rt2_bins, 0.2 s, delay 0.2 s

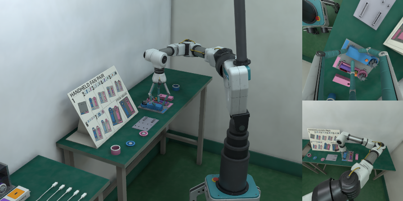R 433 -264 51, 1 -1 -100, 86 -52 1, 43, tips 0 -27 200, 25 14 199, -25 14 199. Base. Camera 551 1823 1097, -3 -90 -44, -100 3 0

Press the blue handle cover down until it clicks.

0 132 125 128 128 128 128 228 128 129 128 127 128 128 129 127 128 128 128 128
